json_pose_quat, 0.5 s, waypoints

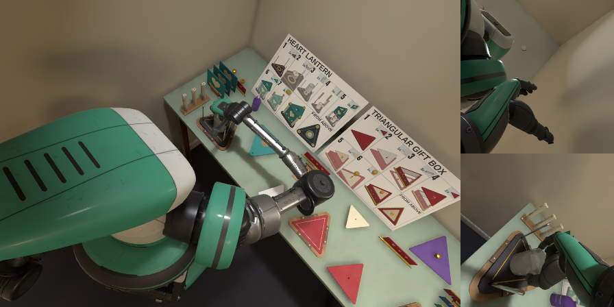R 493 -108 88, 17 -11 -98, 55 84 0, 35, tips 15 12 124, 15 79 125, 6 45 62, -10 43 56, -22 42 51. L 223 304 240, 53 65 54, 3 62 -78, 96, tips 15 12 123, 21 -106 124, 4 -106 125, -13 -107 122, -28 -104 102. Base. Camera -22 -181 945, 40 0 -92, 23 -97 10
{"right": {"position": [0.493, -0.108, 0.088], "rotation": [0.098, 0.286, 0.953, -0.029], "gripper": 0.035, "thumb": [0.015, 0.012, 0.124], "index": [0.015, 0.079, 0.125], "middle": [0.006, 0.045, 0.062], "ring": [-0.010, 0.043, 0.056], "little": [-0.022, 0.042, 0.051]}, "left": {"position": [0.223, 0.304, 0.240], "rotation": [0.868, -0.413, 0.243, -0.133], "gripper": 0.096, "thumb": [0.015, 0.012, 0.123], "index": [0.021, -0.106, 0.124], "middle": [0.004, -0.106, 0.125], "ring": [-0.013, -0.107, 0.122], "little": [-0.028, -0.104, 0.102]}, "base": [0.000, 0.000, 0.000]}

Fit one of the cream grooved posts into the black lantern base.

{"right": {"position": [0.493, -0.109, 0.088], "gripper": 0.046, "thumb": [0.015, 0.005, 0.124], "index": [0.015, 0.088, 0.125], "middle": [0.006, 0.044, 0.069], "ring": [-0.010, 0.041, 0.062], "little": [-0.021, 0.040, 0.056]}, "left": {"position": [0.223, 0.305, 0.240]}}
